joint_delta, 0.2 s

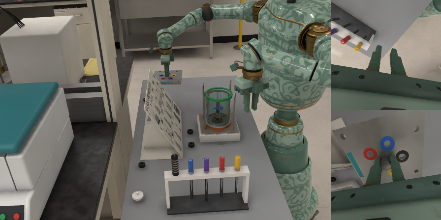R joints 88 51 -101 74 -115 88 16, 530 -384 179, 0 0 -100, -31 -95 0, 21. L joints 85 74 -69 116 139 -128 7, 388 372 342, -1 1 -100, -99 -17 0, 20. Torso joints 397. Base. Camera 892 1385 982, -16 -85 -50, -97 22 -6

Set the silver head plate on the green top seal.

R581517493545492585470479 L499502501501499502498500 B500500500
